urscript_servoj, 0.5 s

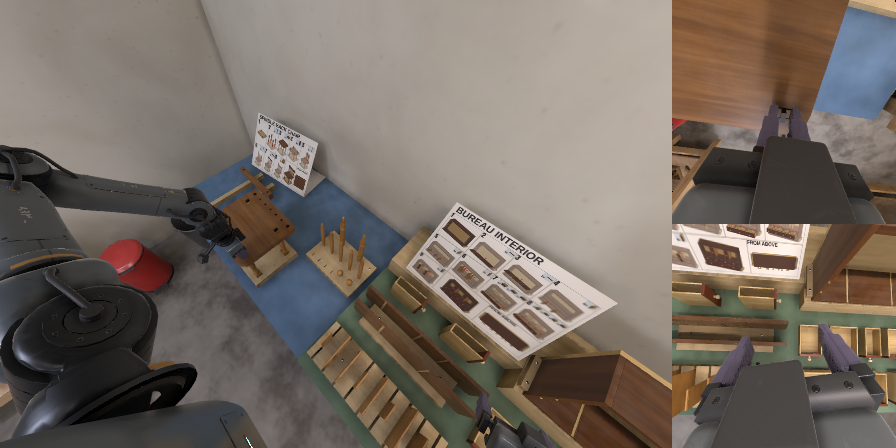R joints -18 1 3 140 -13 -86 -2, 410 -248 386, 60 -3 -80, 19 -97 18, 94. L joints 52 101 -101 111 -37 -10 95, 222 550 237, 9 0 -100, 0 -100 0, 18. Torso joints 576. Base. Head 46 57. Camera 209 50 996, 38 39 -84, 72 -69 0
servoj([-0.3138, 0.0167, 0.0443, 2.4515, -0.2355, -1.4949, -0.0371]) # right
rq_move(0) # right
servoj([0.9103, 1.7582, -1.7608, 1.9428, -0.6486, -0.1744, 1.6579]) # left
rq_move(206) # left
set_torso([0.576])
set_base([0.000, 0.000, 0.0000])
set_head([0.8043, 0.9947])

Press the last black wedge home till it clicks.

servoj([0.9180, 1.7850, -1.7371, 1.9720, -0.6808, -0.1735, 1.6645]) # left
rq_move(203) # left
set_base([0.000, 0.000, 0.0001])
set_head([0.8055, 0.9947])
